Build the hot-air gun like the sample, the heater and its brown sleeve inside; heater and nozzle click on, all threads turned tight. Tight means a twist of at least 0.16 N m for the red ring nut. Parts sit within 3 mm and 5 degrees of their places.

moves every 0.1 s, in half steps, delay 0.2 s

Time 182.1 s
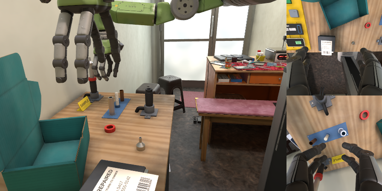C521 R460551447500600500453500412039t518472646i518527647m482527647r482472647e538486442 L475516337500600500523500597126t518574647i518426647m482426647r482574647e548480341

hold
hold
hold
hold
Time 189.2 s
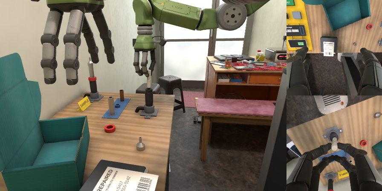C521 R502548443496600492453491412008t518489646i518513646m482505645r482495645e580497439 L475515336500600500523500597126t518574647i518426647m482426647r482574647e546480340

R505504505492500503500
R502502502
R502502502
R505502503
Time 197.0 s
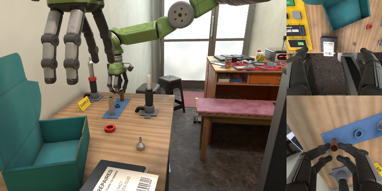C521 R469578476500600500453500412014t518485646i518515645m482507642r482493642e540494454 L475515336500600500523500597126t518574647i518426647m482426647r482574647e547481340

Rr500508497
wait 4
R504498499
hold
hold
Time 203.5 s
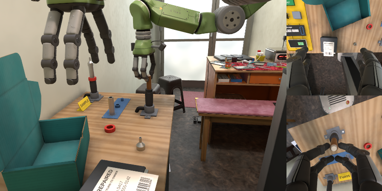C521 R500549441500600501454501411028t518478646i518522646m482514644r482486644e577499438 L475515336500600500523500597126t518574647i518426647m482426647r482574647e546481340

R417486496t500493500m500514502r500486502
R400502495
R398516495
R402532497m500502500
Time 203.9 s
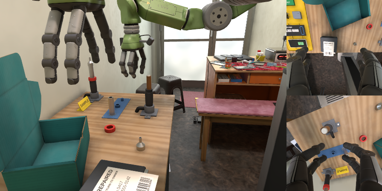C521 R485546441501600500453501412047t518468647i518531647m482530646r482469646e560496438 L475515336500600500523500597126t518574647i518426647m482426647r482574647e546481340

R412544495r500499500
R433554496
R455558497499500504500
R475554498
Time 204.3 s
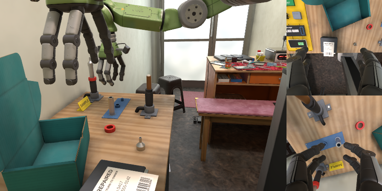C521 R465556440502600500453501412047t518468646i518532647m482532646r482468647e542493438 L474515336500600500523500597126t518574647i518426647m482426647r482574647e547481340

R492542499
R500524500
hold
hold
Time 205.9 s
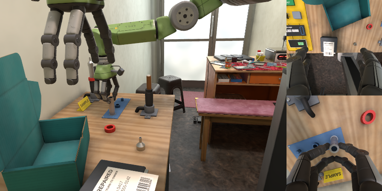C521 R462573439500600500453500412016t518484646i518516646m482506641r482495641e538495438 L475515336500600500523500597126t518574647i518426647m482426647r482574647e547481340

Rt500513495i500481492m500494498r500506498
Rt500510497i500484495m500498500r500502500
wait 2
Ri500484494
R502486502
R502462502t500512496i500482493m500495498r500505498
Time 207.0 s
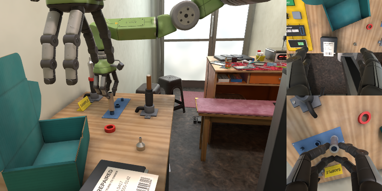C521 R463563439500600500453500412017t518483647i518517647m482507643r482494643e542495438 L474515336500600500523500597126t518574647i518426647m482426647r482574647e547480340

R564414508496500501500t500518492i500473487m500487493r500514492
R570420510496500501500t500520490i500470485m500484491r500516491
R576426511494500501500t500522489i500468483m500482489r500519489
R581430512494500501500
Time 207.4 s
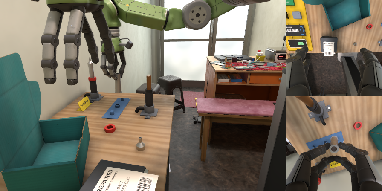C521 R474544441497600497453496412017t518484646i518517646m482506642r482495642e554494439 L475515336500600500523500597126t518574647i518426647m482426647r482574647e547480340

R581440512494500499500
R578450510496500499500
R566468510496500501500
R550490509e544486499 Le498502500
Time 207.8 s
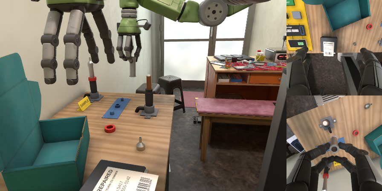C521 R493529444495600493453491412016t518484646i518517646m482505642r482495642e569491440 L475515336500600500523500597126t518574647i518426647m482426647r482574647e546480340

R531504505498500498500
hold
hold
hold
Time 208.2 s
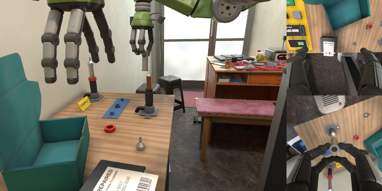C521 R500528445494599491453490412016t518484646i518517646m482505642r482495642e575490440 L475515336500600500523500597126t518574647i518426647m482426647r482574647e546481340

hold
R506500499
R510502497
R512504496
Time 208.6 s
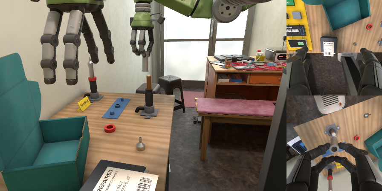C521 R500528445495599491453490412016t518484646i518517646m482505642r482495642e575490440 L474515336500600500523500597126t518574647i518426647m482426647r482574647e546481340

R512506496
R510506497
R510506497t500519492i500471486m500486493r500515492
R512506496t500512495i500480492m500494498r500506497
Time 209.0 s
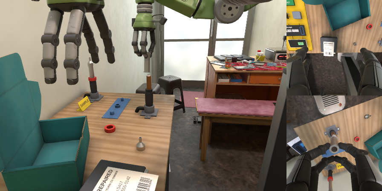C521 R502529444495599491453490412016t518484646i518517646m482505642r482495642e577491439 L475515336500600500523500597126t518574647i518426647m482426647r482574647e546481340

R512506496498500502500t500509496i500484494m500498499r500502499
R509506503493500505500m500498499
R507504507489500506500
R507506509489500506500t500511496
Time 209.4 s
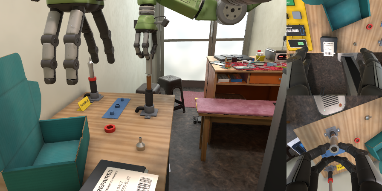C521 R503531443494599490453488412017t518483646i518517647m482506643r482494643e580493439 L475515336500600500523500597126t518574647i518426647m482426647r482574647e546481340

R505506505
R502504502
R500502498
R499500496
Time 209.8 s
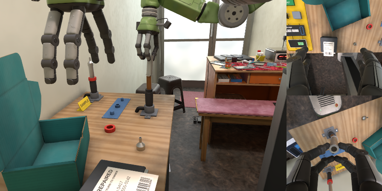C521 R504532444491598484453482413017t518483646i518517647m482507643r482494643e581495439 L475515336500600500523500597126t518574647i518426647m482426647r482574647e546481340

R499500494
R499500494502500500500
R499500492510500497500
R497500490515500492500
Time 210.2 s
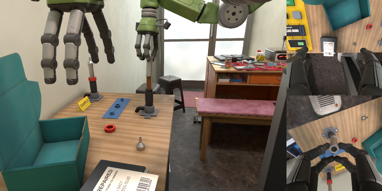C521 R503533444491598484453482413017t518483646i518517647m482507643r482494643e581495439 L475515336500600500523500597126t518574647i518426647m482426647r482574647e546481340

R496500488517500489500
R496502488517500491500
R499506490513500494500
R499506496
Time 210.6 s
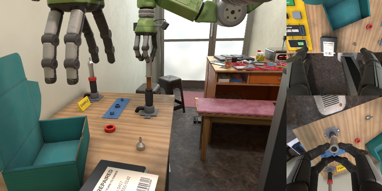C521 R503533442497600495453494412017t518483646i518517647m482507643r482494643e578493438 L475515336500600500523500597126t518574647i518426647m482426647r482574647e546481340

R502506502
R504502501500500500500
hold
hold
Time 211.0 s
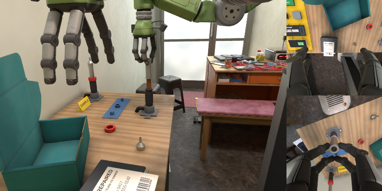C521 R502535441499600499453499412017t518483646i518517647m482507643r482494643e577493438 L475515336500600500523500597126t518574647i518426647m482426647r482574647e546481340

hold
R502518500
R502534500
R502540502
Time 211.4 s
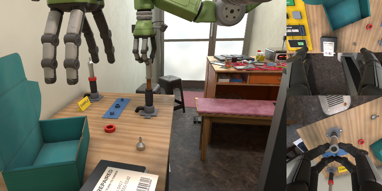C521 R502535441499600500453499412017t518483646i518517647m482507643r482494643e577494438 L475515336500600500523500597126t518574647i518426647m482426647r482574647e546481340

R500538502
R502530500
R502520500
R502510500
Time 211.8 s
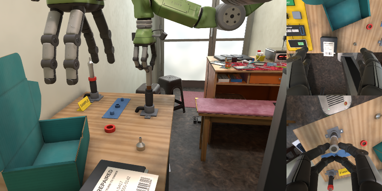C521 R502544441499600500453499412017t518483646i518517647m482507643r482494643e578498438 L475515336500600500523500597126t518574647i518426647m482426647r482574647e546481340

R502504500
R504502499
hold
hold
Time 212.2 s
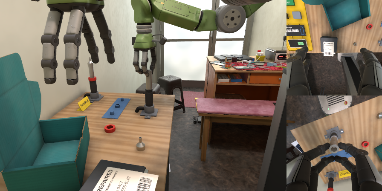C521 R502546441499600500453499412017t518483646i518517647m482507643r482494643e578499438 L475515336500600500523500597126t518574647i518426647m482426647r482574647e546481340

hold
hold
R502500500500498500500t500508497i500488496m500498499r500503499
R502500500500496500500t500503499i500496499m500499500r500501500
R502498500500496500500t500499500i500501500m500501500r500499500
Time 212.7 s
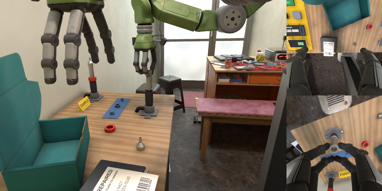C521 R502546441499600500453499412017t518483646i518517647m482507643r482494643e578499438 L475515336500600500523500597126t518574647i518426647m482426647r482574647e546481340

Rt500499500i500501500m500501500r500499500
Rt500498500i500502500m500502500r500498500
R502494502t500498500i500502500m500503500r500497500
R502470502500502500500t500494500i500505500m500509501r500491501
R500448498t500489500i500510500m500517503r500483503
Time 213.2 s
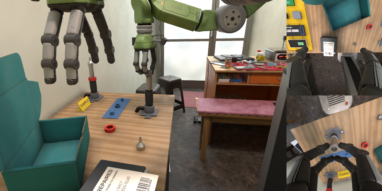C521 R502546441499600500455499411023t518480647i518519647m482509643r482492643e578498438 L475515336500600500523500597126t518574647i518426647m482426647r482574647e546481340

R485452482500482500500t500487500i500513500m500520503r500479503
R469474466500458500500t500491500m500516502r500483502
R457498456500444500500t500496500m500510501
R452518449500436500500m500505501
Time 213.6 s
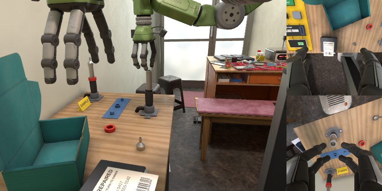C521 R500538439499600499463499407045t518469647i518530647m482525646r482475646e574494438 L475515336500600500523500597126t518574647i518426647m482426647r482574647e546481340

R451532447500434500500r500497501
R451538447500434502500m500502500
R451542447500432502500r500499500
R454548448498432502500
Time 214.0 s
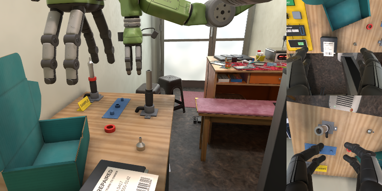C521 R489542428501600500510500400050t518467647i518533647m482532647r482467647e563494435 L474515336500600500523500597126t518574647i518426647m482426647r482574647e546481340

R454556448498432502500
R451564447498434502500
R452578449498436502500e446496476
R456590452498438502500e446494476
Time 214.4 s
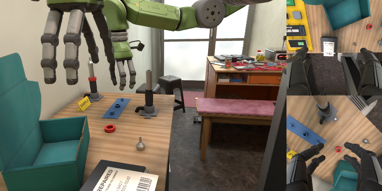C521 R478554416501600500557500418051t518467647i518533647m482533646r482467646e552494430 L475515336500600500523500597126t518574647i518426647m482426647r482574647e546481340

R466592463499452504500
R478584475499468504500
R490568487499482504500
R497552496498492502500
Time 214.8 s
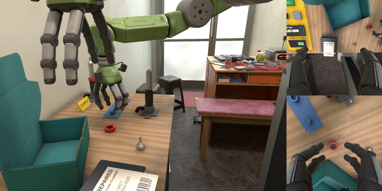C521 R469573406501600500585499447051t518467647i518533647m482533646r482467646e541493425 L474515336500600500523500597126t518574647i518426647m482426647r482574647e547481340

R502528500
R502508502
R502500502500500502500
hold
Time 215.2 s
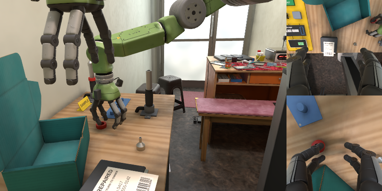C521 R468582405501600500588499453051t518467647i518533647m482533646r482467646e539493424 L475515336500600500523500597126t518574647i518426647m482426647r482574647e547481340

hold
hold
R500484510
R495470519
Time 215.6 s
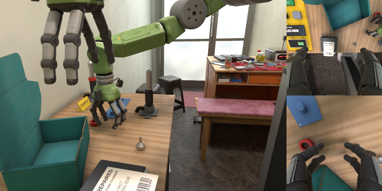C521 R468582405500600500588500453051t518467647i518533647m482533646r482467646e539493424 L475515336500600500523500597126t518574647i518426647m482426647r482574647e547481340

R489468532
R486476541
R487490536
R492502526
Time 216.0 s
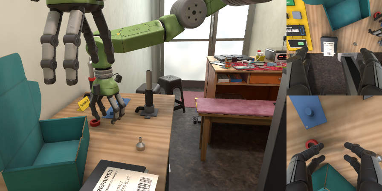C521 R466577410500600500588500453051t518467647i518533647m482533646r482467646e538492427 L475515336500600500523500597126t518574647i518426647m482426647r482574647e547481340

R498506512
hold
hold
hold
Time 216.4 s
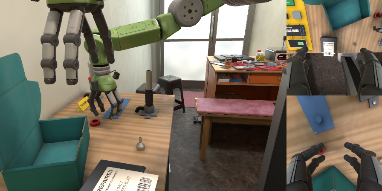C521 R464577414500600500588500453051t518467647i518533647m482533646r482467646e537492428 L474515336500600500523500597126t518574647i518426647m482426647r482574647e547481340

B504500500
R502498502 B513500500
B524500500
B531500500
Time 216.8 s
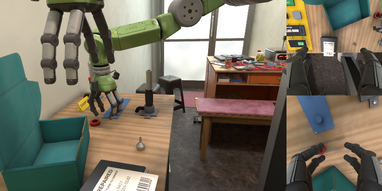C521 R464577414500600500588500453051t518467647i518533647m482533646r482467646e535492428 L474515336500600500523500597126t518574647i518426647m482426647r482574647e544481341

B529500500
B519500500
hold
hold
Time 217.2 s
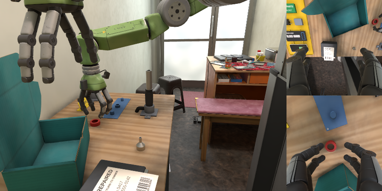C521 R451578418501600500588499453051t518467647i518533647m482533646r482467646e523492431 L460516339501600500523500597126t518574647i518426647m482426647r482574647e533481343

hold
hold
hold
hold
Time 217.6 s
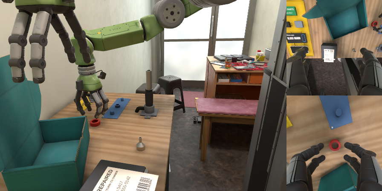C521 R453576417500600500588500453051t518467647i518533647m482533646r482467646e525492431 L463514339499600500523500597126t518574647i518426647m482426647r482574647e534481343

hold
hold
hold
hold
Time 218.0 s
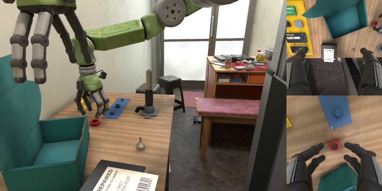C521 R450577418501600500588499453051t518467647i518533647m482533646r482467646e524492431 L460516339501600500523500597126t518574647i518426647m482426647r482574647e533481343

R512502500 L508496501
R510512502500500502500
R506520501
R502522502
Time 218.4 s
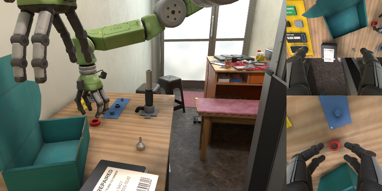C521 R452578418500600500588501453051t518467647i518533647m482533646r482467646e525493431 L462515339500600500523500597126t518574647i518426647m482426647r482574647e533481343

R500514502
hold
hold
hold
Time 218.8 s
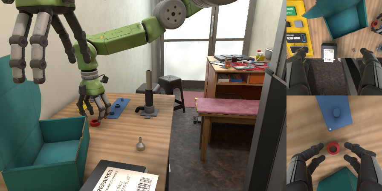C521 R452581418500600500588500453051t518467647i518533647m482533646r482467646e525493431 L461516339500600500523500597126t518574647i518426647m482426647r482574647e533481343

hold
hold
hold
R501500504
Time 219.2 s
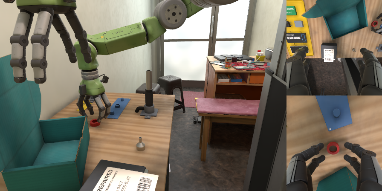C521 R452581418499600500588501453051t518467647i518533647m482533646r482467646e525493431 L461515339500600500523500597126t518574647i518426647m482426647r482574647e533481343

hold
R502498502
hold
hold
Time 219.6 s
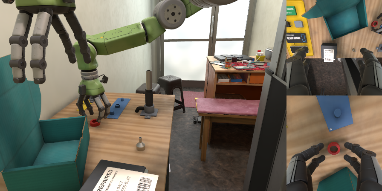C521 R452581418500600500588501453051t518467647i518533647m482533646r482467646e524493431 L461515339500600500523500597126t518574647i518426647m482426647r482574647e533481343

R500512500t500505500i500494499m500495500r500505500
R498522500
R500524500t500505500
R500520500t500501500i500499500m500499500r500501500
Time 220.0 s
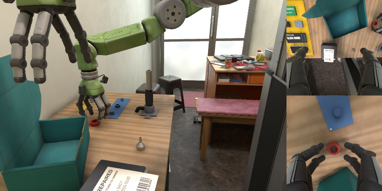C521 R452583418500600500588500453046t518469647i518531647m482532646r482469646e523493431 L461515339500600500523500597126t518574647i518426647m482426647r482574647e533481343

R502512500t500507498i500491498m500491498r500509498
R502504500t500502500i500498500m500498500r500502500
Rt500506499i500492499m500492499r500508499
R502498502t500498501i500502501m500502501r500498501
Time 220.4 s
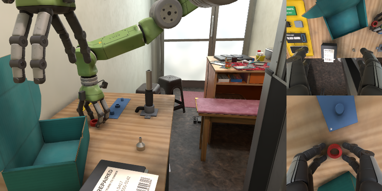C521 R451587418500600500588501453034t518475646i518525646m482526646r482475646e521493430 L461515339500600500523500597126t518574647i518426647m482426647r482574647e533481343

hold
Ri500504501m500503501
Rt500503500i500498500m500498500r500502500
Rt500509500i500491500m500491500r500509500
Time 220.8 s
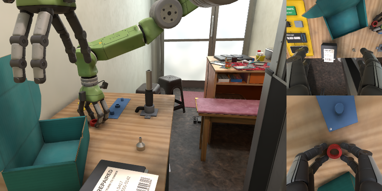C521 R451587418500600500588501453034t518474647i518525646m482526646r482475646e521493430 L461515339500600500523500597126t518574647i518426647m482426647r482574647e533481343

Rt500502500i500498500m500497500r500502500
Rt500506498i500491498m500491498r500509498
Rt500504500i500497500m500497500r500503500
Ri500496500m500496500r500504500
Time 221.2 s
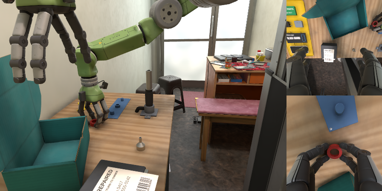C521 R451587418500600500588501453025t518479647i518520646m482521646r482479646e521493430 L461515339500600500523500597126t518574647i518426647m482426647r482574647e533481343

Rt500501500i500498500m500498500r500502500
Rt500505497i500490496m500489496r500510496
Rt500510495i500482493m500482493r500517493
Rt500511495i500482492m500483492r500517492
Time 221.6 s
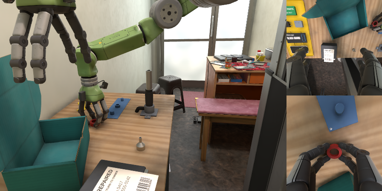C521 R451587418499600500588501453020t518482647i518518646m482518646r482482646e521493430 L461515339500600500523500597126t518574647i518426647m482426647r482574647e533481343

Ri500484493m500485494r500517493
Rm500486494
Ri500485494m500487495
hold
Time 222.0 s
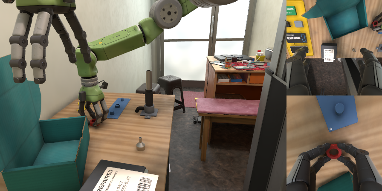C521 R451587418500600500588501453015t519484645i518515645m482514645r482483645e521493430 L461515339500600500523500597126t518574647i518426647m482426647r482574647e533481343

hold
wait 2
R504498501
hold
hold
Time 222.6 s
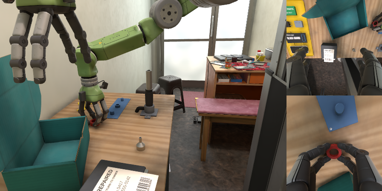C521 R451587418499600500588501453015t519484645i518515645m482515645r482484645e521493430 L461515339500600500523500597126t518574647i518426647m482426647r482574647e533481343

hold
R506470501
R509440503
R519416507500498500500
R536404513500494500500
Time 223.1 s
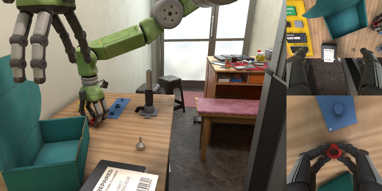C521 R452583418499600500588501453015t519484645i518515645m482515645r482484645e525494431 L461516339500600500523500597126t518574647i518426647m482426647r482574647e533481343

R551402519500492502500
R564408523502492502500
R575416525502490502500
R581422526502488502500
